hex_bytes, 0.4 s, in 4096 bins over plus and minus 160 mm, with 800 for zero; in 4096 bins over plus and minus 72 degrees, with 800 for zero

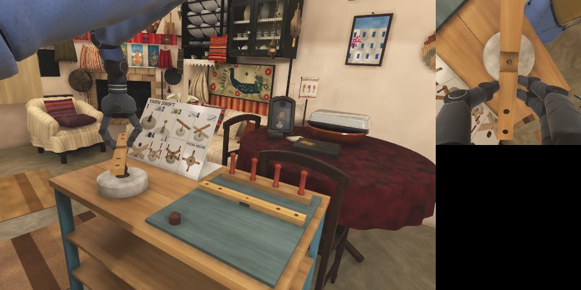R -335 292 881, 0 100 -2, -96 0 -27, 30, tips 0 -28 175, 15 24 178, -15 25 177. Base. Camera 446, 1 31 95, 100 -5 0

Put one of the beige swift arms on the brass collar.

7FA7FE8CD800800800E76800800800800800800800800800800800800
